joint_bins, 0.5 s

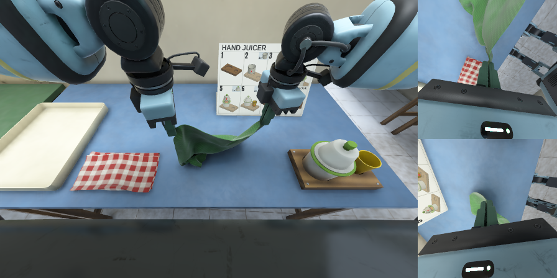R joints 130 39 -93 108 -79 92 -31, 473 -163 200, 0 0 -100, -98 -18 0, 2. L joints 134 31 -88 116 108 -93 9, 404 91 237, 0 0 -100, -97 -23 0, 2. Torso joints 400. Base. Head 0 54. Camera 190 0 495, 59 0 -81, 0 -100 0

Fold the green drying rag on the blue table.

168 122 151 133 177 157 179 0 151 141 151 112 158 95 78 0 128 128 128 128 128 128
